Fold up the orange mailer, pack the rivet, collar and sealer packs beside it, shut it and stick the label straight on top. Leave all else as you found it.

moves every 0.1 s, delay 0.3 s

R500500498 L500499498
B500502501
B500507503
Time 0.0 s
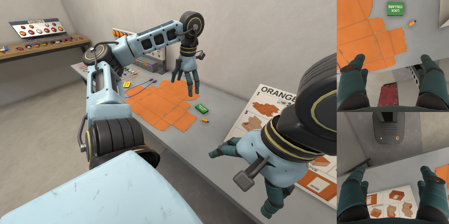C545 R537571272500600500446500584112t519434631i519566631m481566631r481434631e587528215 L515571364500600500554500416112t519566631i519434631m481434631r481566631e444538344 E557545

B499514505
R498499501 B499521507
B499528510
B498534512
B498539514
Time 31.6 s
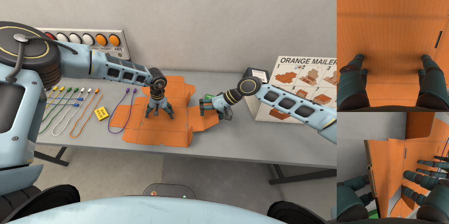C553 R538613332448585504415447506036t519474610i519526611m481526611r481474611e613562270 L485623340500600501400500506112t519567631i519432630m481433631r481567631e428530306 E504553

R474482503499501482500r500499499 Lt500492503i500513504
R473484503499500483500
R471486502499500485500e468484532 Li500514505
R470489502500500488500 Lr500486505
R469491502500500492500 Lm500508503r500485505
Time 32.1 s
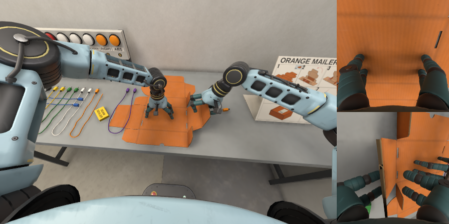C553 R530606333468595502405468507036t519474610i519526611m481526611r481474611e604557282 L485623340500600501400500506112t519567630i519433630m481433631r481567631e428530305 E504553

R469493503
R468496503
R468498503 Lt500492504i500515505
R474500502r500499500
R484499501 Lr500484505
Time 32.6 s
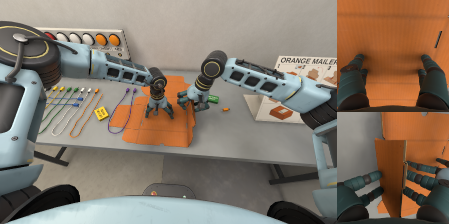C553 R518602334480598502402479507036t519474611i519526611m481526611r481474610e593553291 L485623340500600500400500506112t519567631i519433631m481433631r481567631e428530305 E504553

R501493500 Lt500491503i500515505
R517484499 Li500516504
R527474498t500499500 Lm500508503r500485504
R529466498t500499501r500500501e520483487
R523463499e513483491 Li500516505m500509504
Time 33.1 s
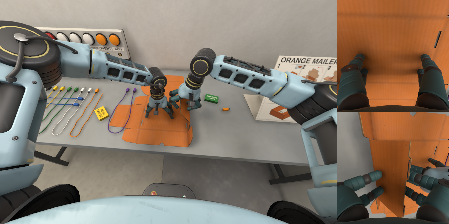C553 R514600334479598502402479507036t519474611i519526611m481526611r481474610e590553293 L485622340500600500400500506112t519566632i519433631m481433631r481566631e428530305 E504553

R516466499t500501500e509485493 Lt500491502
R508477500t500501499
R504488501r500500499
hold
Lm500510503
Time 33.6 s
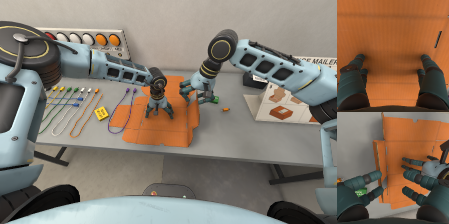C553 R522586333479598502402479507036t519474611i519526611m481526611r481474611e595547290 L485622340500600501400500506112t519566631i519434631m481433631r481565631e428530305 E504553

Lr500487504
hold
R495501501500500498500t500488510i500513512m500513512r500487512 L496504500t500485501i500516501m500515501r500484501
R486501501500500495500t500480519i500525521m500525521r500475521 L491493500t500486500i500513500m500513500r500487500
R477502502499500491500t500466518i500535518m500535518r500465518 L483482500500506500500t500487500i500512500
R471502501499500489500t500473510i500528509m500528509r500472509 L474471501501515499500t500488500i500511500m500511500r500489500
